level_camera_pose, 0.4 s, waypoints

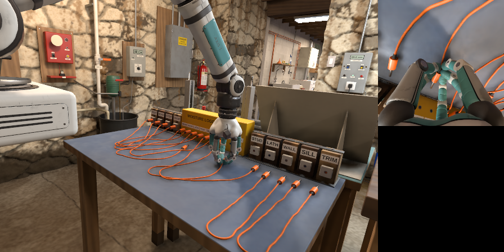R 133 294 721, 0 100 0, -47 0 88, 8, tips 0 -13 145, 14 -4 146, 4 5 142, -6 16 146, -17 -8 146. Base. Camera 1074, 1 24 97, 100 -6 0
R533573430500600500453500588008t500500500i500500500m500500500r500500500l500500500 B500500500

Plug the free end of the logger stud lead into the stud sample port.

R542565426502600503460498592000t500503498i492502496m500499500r502490495l509505495
